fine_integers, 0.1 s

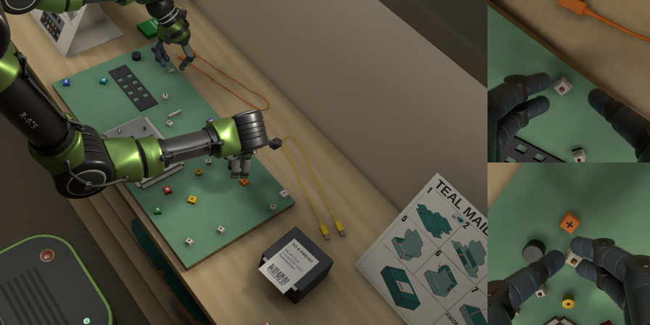R 571 -257 81, 0 0 -100, -64 -77 0, 6, tips 0 -12 145, 12 10 146, -12 13 147. L 642 145 56, 0 0 -100, 54 -84 0, 33, tips 0 26 146, 12 -24 147, -12 -24 147. Base. Camera -7 -851 1215, 42 42 -80, 80 -60 10
57060,-25663,8088,29539,-10666,6,632,0,-1202,14476,1152,1006,14616,-1151,1274,14663,64174,14531,5575,-30133,-8836,-5,3263,0,2576,14566,1151,-2398,14657,-1152,-2397,14657,0,0,0

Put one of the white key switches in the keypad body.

52341,-19690,8424,29395,-11051,-6,0,0,-734,14302,1152,682,14445,-1151,942,14511,64152,14582,5597,-30137,-8839,-24,3312,0,2601,14572,1152,-2432,14666,-1151,-2431,14665,-10,-4,-2
